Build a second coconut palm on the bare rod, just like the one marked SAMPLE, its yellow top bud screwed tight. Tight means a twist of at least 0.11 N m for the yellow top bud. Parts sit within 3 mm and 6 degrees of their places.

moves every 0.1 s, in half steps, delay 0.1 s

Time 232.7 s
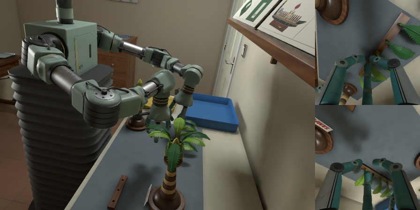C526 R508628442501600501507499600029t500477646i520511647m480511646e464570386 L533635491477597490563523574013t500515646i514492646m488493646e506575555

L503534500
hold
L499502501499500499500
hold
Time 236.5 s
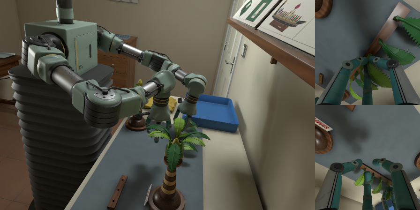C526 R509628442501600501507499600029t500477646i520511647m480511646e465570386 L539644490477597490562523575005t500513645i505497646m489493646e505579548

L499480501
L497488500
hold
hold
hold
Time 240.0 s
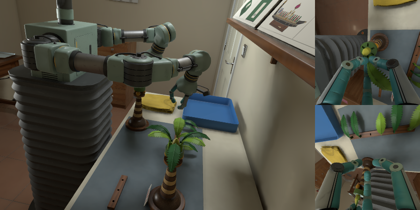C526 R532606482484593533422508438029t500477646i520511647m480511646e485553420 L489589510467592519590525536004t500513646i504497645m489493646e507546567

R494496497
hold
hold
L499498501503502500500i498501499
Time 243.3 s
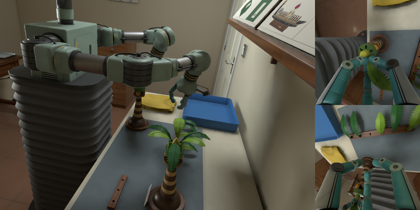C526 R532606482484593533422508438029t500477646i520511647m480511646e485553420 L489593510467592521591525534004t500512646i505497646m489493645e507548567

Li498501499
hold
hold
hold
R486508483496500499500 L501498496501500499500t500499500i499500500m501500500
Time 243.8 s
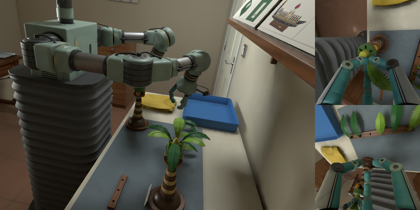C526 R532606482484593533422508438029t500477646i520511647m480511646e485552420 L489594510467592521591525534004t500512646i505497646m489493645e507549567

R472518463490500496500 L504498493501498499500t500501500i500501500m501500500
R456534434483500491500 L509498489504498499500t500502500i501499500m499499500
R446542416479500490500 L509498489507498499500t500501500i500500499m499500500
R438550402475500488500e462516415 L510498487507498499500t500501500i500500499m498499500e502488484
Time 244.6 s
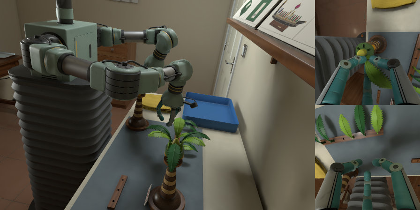C526 R518619458494599513422503437029t500477646i520511647m480511646e475555398 L492593508467591526590522537013t500516646i511494647m487492646e508547562

R454536430482500493500 L513472487t500517501i520489498m484491501
R467526451486500494500 L511450489t500521501i525486498m481489501
R478516469 L511432492t500500501i498501501m501501500
R486506486 L516418496499496499500t500487500i492504502m510506500
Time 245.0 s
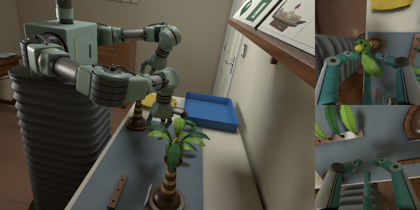C526 R510627444499600502422500437029t500477646i520511647m480511646e468556388 L495589505467590527590521538054t500535647i533481645m471483647e507541559

R492500494497500500500 L521422502499494499500t500486499i491505501m511507499
L538444508497488494500t500486499i491505500m511507500
L555476513499482493500t500493499i489506500m505503500
L575524519497476491500t500495500i490506500m504502500
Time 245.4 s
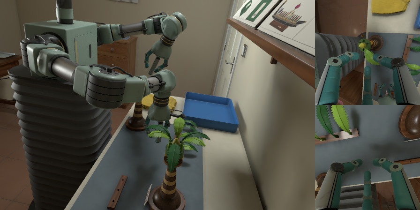C526 R508628442500600499422499437029t500477646i520511647m480511646e467556387 L499576505468591526589520541034t500522647i526485647m480489647e505530559

L586564522496472490500t500498499i499501499m503501499
L589596525496470490500t500494498i497502497m507504497
L585612527497470489500t500499500i499501500m501501500
L576620526497470489500t500498499i494503499m503502498
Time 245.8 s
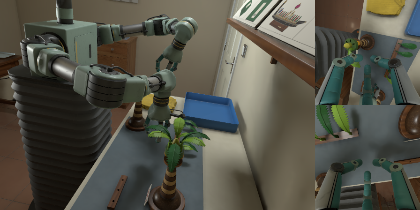C526 R508628442500600499422499437029t500477646i520511647m480511646e467556387 L514584508469593519582517554020t500515646i518489646m485491646e506535562

L569626528496472490500t500499499i495503499m502501499e508598517
L563628528494474491500t500502501i499500501m500500501
L556632526496476493500t500501501i501500501m499499501
R499498501 L551634526496478493500t500498500i498501499m502501499
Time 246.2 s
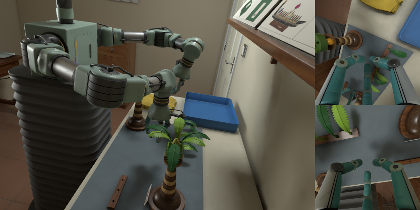C526 R508628442500600499422499437029t500477646i520511647m480511646e467556387 L527607512471595511572514568013t500514645i514492645m488493645e507551566

L545630523497480494500t500501501i499501501m499499501
L535618516497486494500
L524600507499492496500
L513572502500496497500t500501500
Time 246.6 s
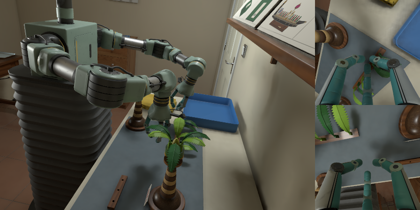C526 R509628442500600499422499437029t500477646i520511647m480511646e467556387 L536630516472596506564514576014t500515647i514492646m487492646e506566566

L506548500
L501524501
hold
hold
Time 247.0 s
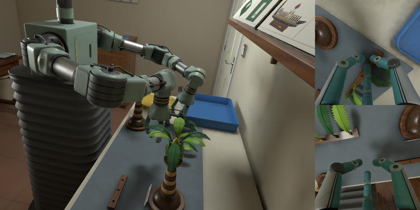C526 R509628442500600499422499437029t500477646i520511647m480511646e467556387 L539641516473596506563513577015t500516647i514492647m486492647e506573564

hold
L497496500
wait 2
L503502500
L508510500499502501500
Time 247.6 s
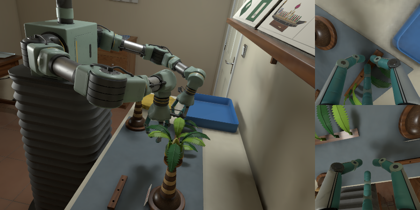C526 R509628442500600499422499437029t500477646i520511647m480511646e467556387 L539642516473596506563513577015t500516647i514492647m486492647e506573564

L510518499
L508520500
L510518499499500499500
L510514499
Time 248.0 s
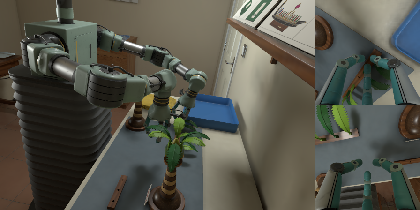C526 R509628442500600499422499437029t500477646i520511647m480511646e467556387 L541645516473596505563514576015t500516647i514492647m486492647e506574561

L511510497
L511508497
L513506499
L511504497t500497500i498501500m502502500
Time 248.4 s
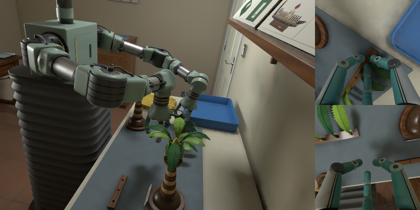C526 R509628442500600499422499437029t500477646i520511647m480511646e467556387 L544647516473596505563514576015t500516647i514492647m486492647e506575558

L504502499t500497499i495503498m504503498
L497498500t500496498i493504497m506504497
Lt500495498m506504497
L494494503
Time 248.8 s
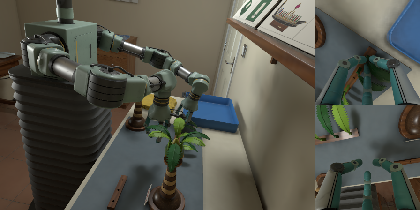C526 R509628442500600499422499437029t500477646i520511647m480511646e467556387 L545648515473596505563514576008t500513646i509495645m489493646e506576555

L494494503
L494490503
L496486501t500498499
L496482501
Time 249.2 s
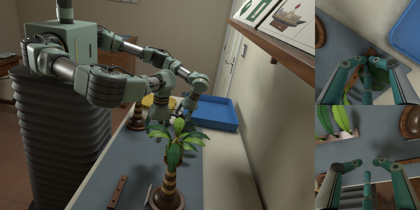C526 R509628442500600499422499437029t500477646i520511647m480511646e467556387 L544648516473596505563514576007t500512646i509495645m489494646e506576556

L496480501
L496478501
L496480501
L493482501t500498499i497502499
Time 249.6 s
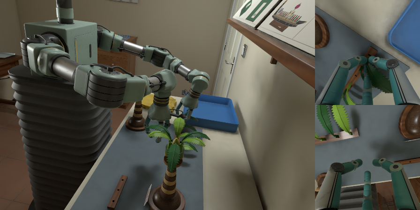C526 R509628442500600499422499437029t500477646i520511647m480511646e467556387 L544645516473596505563514576004t500511645i508495645m491495645e506574557

L493486501
L493486501m502501499
L496488501
L496490501
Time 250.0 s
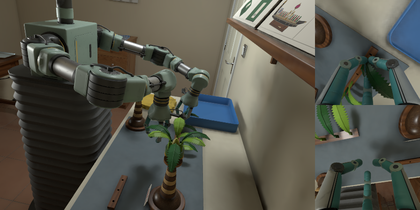C526 R509628442500600499422499437029t500477646i520511647m480511646e467556387 L544642516473596505563514576003t500511645i507496645m491496645e506573558

hold
L496494501
hold
hold
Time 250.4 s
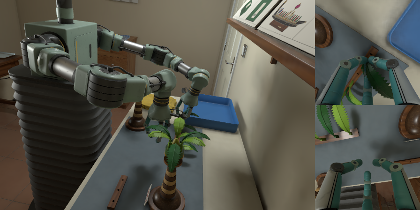C526 R509628442500600499422499437029t500477646i520511647m480511646e467556387 L544642516473596505563514576003t500511645i507496645m491496645e506572559

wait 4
L497496503m503500499
hold
hold
R483482517501484499500 L496472501m502501499
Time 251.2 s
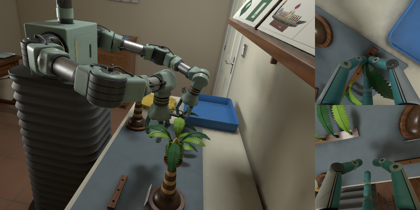C526 R509628442500600499422499437029t500477646i520511647m480511646e467556387 L544641516473596505563514576003t500511645i508496645m492495645e506572559

R468464536504464499500 L493444501500498500500
R447440563506440497500 L480416503500492503500
R432426580509424497500 L460404508497484506500i497501498e502464540
R421416591510414496500 L435400516496472513500
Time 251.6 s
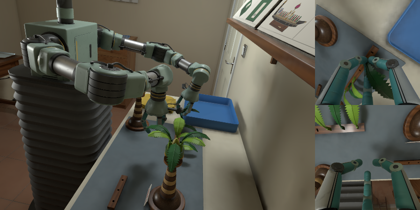C526 R504623447500600501435501424029t500477646i520511647m480511646e468553387 L543634516473596504562514577003t500511645i508496645m492495645e507567561

R418414594509410494500 L415400524494462517500
R417414595509410494500 L403400536494456523500
R418414594509410492500 L400400544494452525500
R420412592509410492500 L400402544497452528500
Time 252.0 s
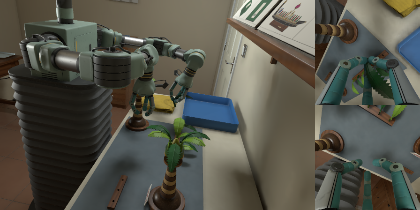C526 R490608464502600507484507402029t500477646i520511647m480511646e471543392 L530616519465594495544521588003t500511645i507496645m492496645e505563576

R420412592509408489500 L399402537498454530500
R420412592509410489500 L398398516500460528500
R418414594509410486500 L400398494500466525500
R420414592509410486500 L406404475500474523500
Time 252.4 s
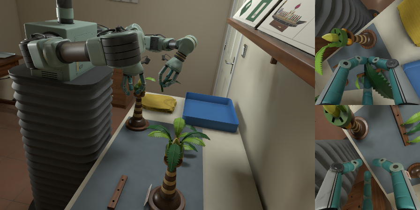C526 R476593480503599513539511409029t500477646i520511647m480511646e475532403 L512599525454587482514527595003t500511645i507496645m492496645e499563592

R421416588507412485500 L416414462501480518500
R428424578506422486500 L431436461501484516500
R438436566506434486500 L444462465500488511500
R454454547504452490500 L459502475
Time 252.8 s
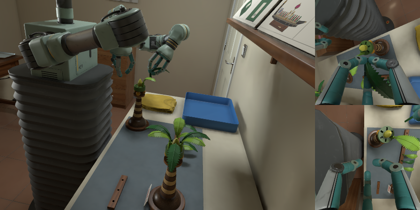C526 R463578497504598519581508442029t500477646i520511647m480511646e477520418 L497584520448582475497527596003t500511645i507496645m492496645e499564592

R470468532503468494500 L469530483e497546489
R483482517503484497500 L479542490500498503500
L487536493
L493522496
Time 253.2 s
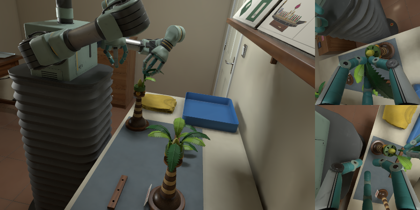C526 R457572504504598522593505463029t500477646i520511647m480511646e477515425 L491586517446580473493527596003t500511645i507496645m492496645e498571590

hold
hold
hold
hold
hold
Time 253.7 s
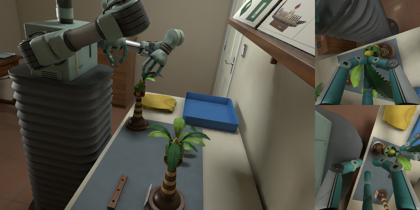C526 R456571504504597522593505464029t500477646i520511647m480511646e477515425 L491590517446580473492527596003t500511645i507496645m492496645e498573590

hold
L499498496
hold
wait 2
L497498497500502503500m503500499
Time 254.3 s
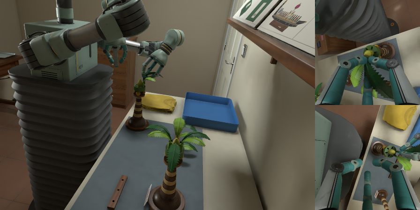C526 R457571504504597522593505464029t500477646i520511647m480511646e477515425 L491590516446580473492527596003t500511645i507496645m492496645e498573590

L496500496
hold
L496502496
hold
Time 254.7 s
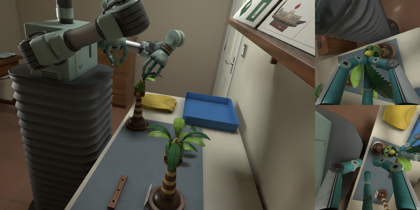C526 R457571504504597522593505464029t500477646i520511647m480511646e477515425 L491590516445579473493527596003t500511645i507496645m492495645e498573590

hold
hold
L496496501501498501500
L496496501500496503500m502501499
hold
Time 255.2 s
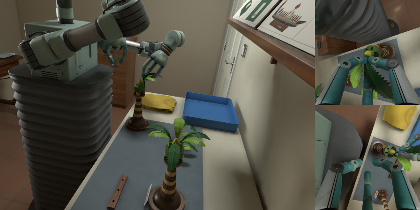C526 R457571504504597522593505464029t500477646i520511647m480511646e477515425 L491590516444579473492527596003t500511645i507496645m492495645e498574590

hold
L496498499
L496500499
hold
hold
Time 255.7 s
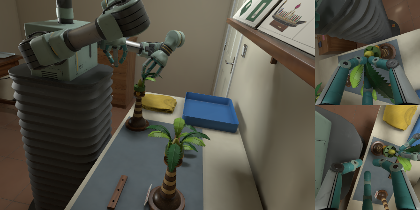C526 R457571504504597522593505464029t500477646i520511647m480511646e477515425 L491590516444578472491527596003t500511645i507496645m492496645e498574590

hold
L499498499501500499500i498502499
L499500499500502497500
L497502497
L497504497i497501499
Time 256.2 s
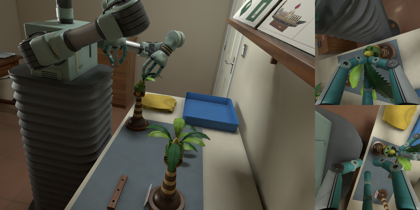C526 R457571504504597522593505464029t500477646i520511647m480511646e477515425 L491591516444578473491527596003t500511645i508496645m492496645e498574590

L496504499
L496504499
hold
L497500497
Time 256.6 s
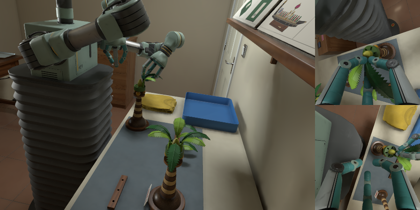C526 R457571504504597522593505464029t500477646i520511647m480511646e477515425 L491592516445579473492528596003t500511645i508496645m492496645e497575590

hold
hold
L499502499501500501500
L499504499500500503500
L500508500499500504500
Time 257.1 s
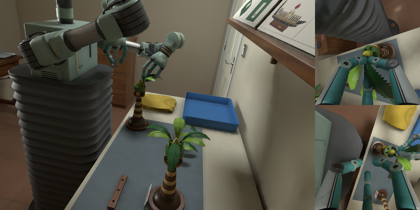C526 R456571504504597522593505464029t500477646i520511647m480511646e477515425 L491592516444578473492527596003t500511645i508496645m492496645e497575590

L499508499499500504500
L499508499
L499506499
hold
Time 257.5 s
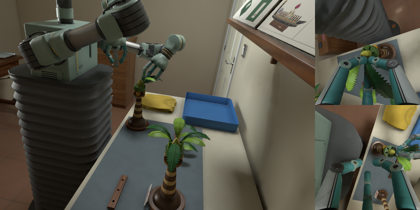C526 R457571504504597522593505464029t500477646i520511647m480511646e477515425 L491594516442577472491528596003t500511645i508496645m492496645e497576590

hold
L496500499i497502498m502500499
hold
hold
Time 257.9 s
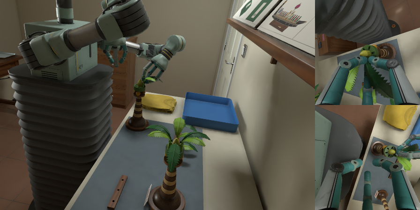C526 R456571504504597522593505464029t500477646i520511647m480511646e477515425 L491595516442577472491528596003t500511645i508496645m492496645e497577591

hold
R512514480497500500500 L500498500500502500500t500499500i498501499m501500500
R527530462496500501500 L503500500497506500500t500501500i500500501m500500501
R549554436493500501500 L504500501497512500500t500502500i501499500m499499500
R563568419493500501500 L506502500496514499500t500501500i500500499
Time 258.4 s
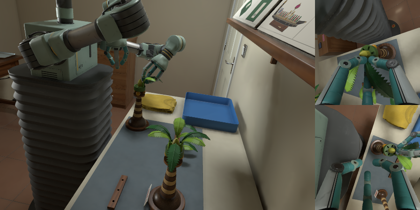C526 R459574502503598521593505464029t500477646i520511647m480511646e477517423 L491595517442577473492528596004t500511645i508496645m491495645e497576591

R572578408492500500500 L507498499496516499500t500501500i501500499m498499499
R575582405490502501500 L508496500494516497500i499501499m499500500
R576582406489502500500 L510492502497514497500t500509501i508495500m491495501
R576584406489502500500 L511486506497510497500t500506501i505496500m495497502
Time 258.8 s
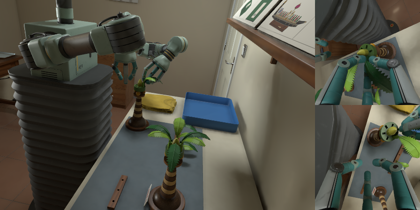C526 R471587487502599517593504463029t500477646i520511647m480511646e475526408 L493595517440576476501531595008t500513645i512494646m490495644e498574590

R576582406489500500500 L514478506499506499500t500514501i514491500m488493502
R576582406490500501500 L514466506t500505500i505496500m495497501
R576582406490500501500 L513444504t500511500i509494500m489494500
R576582406489502500500 L510426502t500498500i497502500m503501500
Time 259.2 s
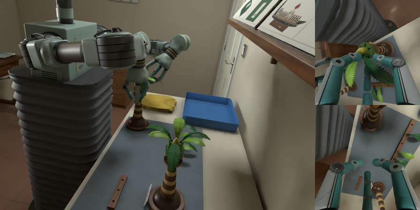C526 R485602470501599510593503463029t500477646i520511647m480511646e471535396 L496592518440577478506532594032t500525646i522487646m481489646e499570589

R573582406489502500500 L517426497500506494500t500493500i492505500m504502500
R572580408489500500500 L528444492499512487500t500488500m509505500
R565572417492500500500 L557482481499524476500t500495500i497502500m504502500
R555560430493500498500 L581518471500530469500t500498500i499501500
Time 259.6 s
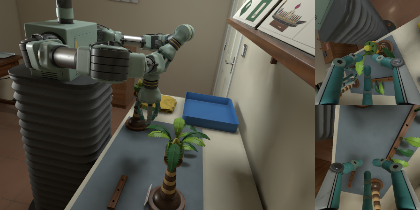C526 R499618453500600504593502462029t500477646i520511647m480511646e468542390 L500581518441578479510532594024t500520646i517490646m483490647e501560587

R540544450493500498500 L595556463502526473500t500497499i496503499m504503498
R526528466 L594582462502518482500t500498500i498501500m502501500
R513512485 L582610464500514486500t500498499i498501499m503502499
L570626468500516483500t500497499i496502498m505502498
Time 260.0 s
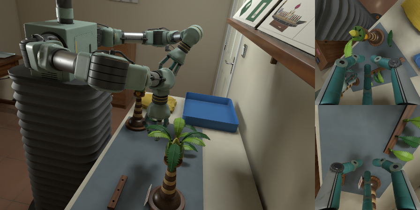C526 R508627443500600500593500462029t500477646i520511647m480511646e468546389 L516588512451586488529529591015t500516646i514492646m487492646e505552576

R499498501 L557636470503524477500t500499500i499501500m501501500
L551638470505532473500t500497499i496502499m503502499
L547640471506538469500
L544638474506538472500t500502501i502499501m497498501
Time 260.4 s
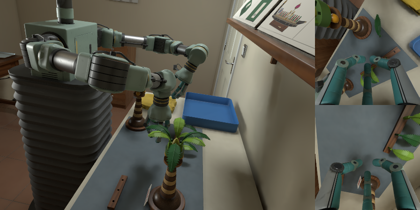C526 R509628442500600500593500462029t500477646i520511647m480511646e468547388 L528611507460591496544524587011t500514646i512493645m489494645e507559565

L534626481506528477500
L524608488503516486500e492564452
L513580496i502499501
L506554500500502497500
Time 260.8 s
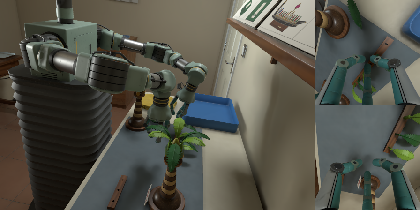C526 R508628442500600500593500462029t500477646i520511647m480511646e468547388 L536634503472596505562513577014t500516646i513493646m487492646e507569555

L500526500
hold
hold
hold
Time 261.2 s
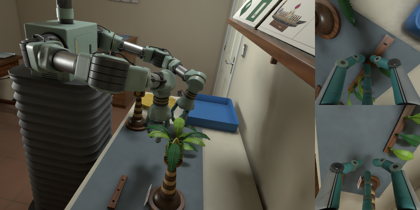C526 R508628442500600500593500462029t500477646i520511647m480511646e468547388 L537642503473596506563513577016t500516646i514492646m486492646e506574553

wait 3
L499498504
R499496504 L497496506
hold
hold
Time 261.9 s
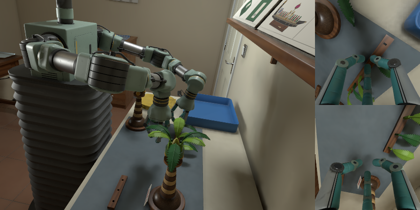C526 R508628442500600500593500462029t500477646i520511647m480511646e468547389 L537642503474596506563513577016t500516646i514492646m486492646e506574553

hold
R499498501
hold
L494484503
L490458504
L484426513499506499500
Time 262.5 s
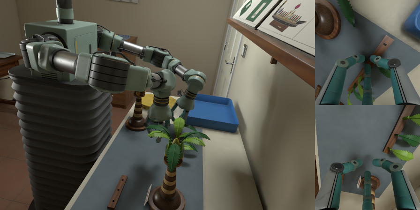C526 R509628442500600500593500462029t500477646i520511647m480511646e468547389 L537641503474596506563513577016t500516646i514492646m486492646e506574553

L478396524497518500500
L475376538497530500500
L475364546497538503500
L475360552497544503500
